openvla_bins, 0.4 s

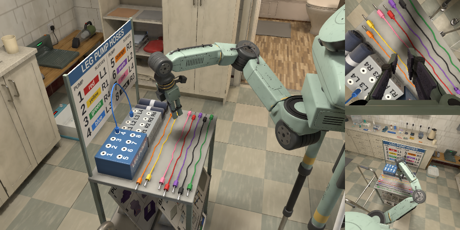R 9 -15 1226, 21 66 72, 57 52 -64, 22. Camera 858, -1 -80 -60

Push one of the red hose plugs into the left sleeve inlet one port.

159 114 163 130 104 77 46
